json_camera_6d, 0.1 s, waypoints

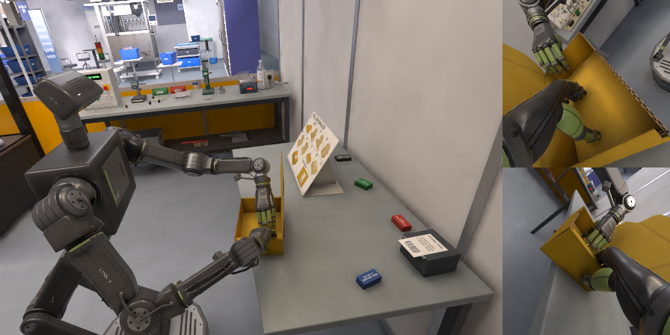R 49 284 981, 41 64 65, 0 -72 70, 6, tips 17 48 124, 21 68 124, 4 70 125, -13 70 122, -28 75 109. L 52 216 1146, 18 87 46, 7 -48 88, 81, tips 14 1 124, 20 -97 124, 4 -94 125, -12 -95 122, -27 -92 108. Base. Camera 1530, -8 -88 -47
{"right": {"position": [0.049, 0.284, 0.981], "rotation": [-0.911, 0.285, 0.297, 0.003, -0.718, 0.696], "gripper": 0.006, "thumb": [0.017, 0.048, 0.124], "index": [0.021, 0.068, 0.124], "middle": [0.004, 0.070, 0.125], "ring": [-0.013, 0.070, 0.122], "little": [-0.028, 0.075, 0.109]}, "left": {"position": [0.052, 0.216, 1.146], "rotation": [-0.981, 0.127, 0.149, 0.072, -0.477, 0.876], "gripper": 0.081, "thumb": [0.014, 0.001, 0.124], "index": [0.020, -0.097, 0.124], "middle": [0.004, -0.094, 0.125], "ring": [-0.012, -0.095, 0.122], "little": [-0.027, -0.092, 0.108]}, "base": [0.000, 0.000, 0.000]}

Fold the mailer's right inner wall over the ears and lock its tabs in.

{"right": {"position": [0.051, 0.285, 0.983], "rotation": [-0.880, 0.341, 0.329, 0.010, -0.681, 0.732], "gripper": 0.000, "thumb": [0.016, 0.065, 0.116], "index": [0.021, 0.066, 0.124], "middle": [0.004, 0.068, 0.125], "ring": [-0.012, 0.066, 0.120], "little": [-0.027, 0.072, 0.109]}, "left": {"position": [0.050, 0.230, 1.158], "rotation": [-0.983, 0.117, 0.141, 0.063, -0.506, 0.860], "gripper": 0.079, "thumb": [0.015, -0.001, 0.125], "index": [0.021, -0.093, 0.125], "middle": [0.004, -0.094, 0.125], "ring": [-0.012, -0.095, 0.122], "little": [-0.028, -0.095, 0.107]}, "base": [0.000, 0.000, 0.000]}
